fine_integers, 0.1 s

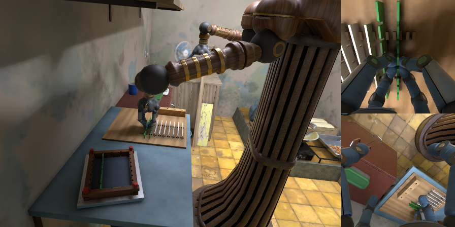R 372 -413 297, 0 0 -100, 0 100 0, 157, tips 0 -89 179, 89 0 179, 0 88 179, -88 0 179. L 596 65 41, 0 0 -100, 58 81 0, 7, tips 0 13 178, 13 -1 179, 1 -13 178, -12 1 178. Base. Camera 262 1150 665, 17 -89 -43, -97 -22 8
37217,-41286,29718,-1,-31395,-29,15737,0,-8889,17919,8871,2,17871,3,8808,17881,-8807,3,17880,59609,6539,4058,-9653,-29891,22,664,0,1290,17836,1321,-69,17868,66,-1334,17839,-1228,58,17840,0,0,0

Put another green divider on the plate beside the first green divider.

37202,-41272,29730,-1,-31391,-20,15752,0,-8926,17955,8911,2,17866,3,8837,17870,-8838,3,17869,59599,6607,5886,-9653,-29893,16,0,0,665,17467,170,36,17216,-70,-300,17227,-133,-38,17242,5,-8,-3
